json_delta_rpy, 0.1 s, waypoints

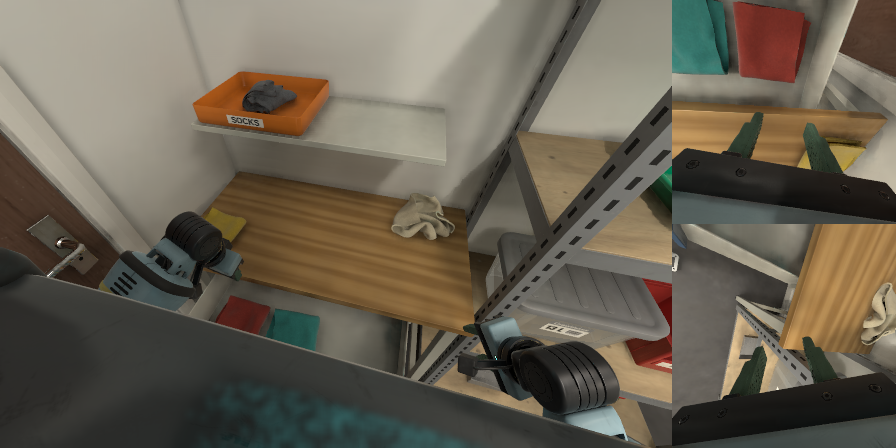R 339 -198 894, 47 14 -87, 73 50 47, 48. L 374 383 868, 23 15 -96, 7 98 17, 53. Base. Head 15 47. Camera 85 21 1443, 66 18 -73, 26 -97 0

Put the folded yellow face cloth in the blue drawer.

{"right": {"position": {"x": 0.2, "y": 0.0, "z": 0.0}}, "left": {"position": {"x": 31.5, "y": 21.4, "z": 4.5}, "rotation": {"roll": 0.7, "pitch": -0.9, "yaw": -0.2}}, "base": {"forward": 0.0, "left": -0.1, "turn_left": 0.0}}
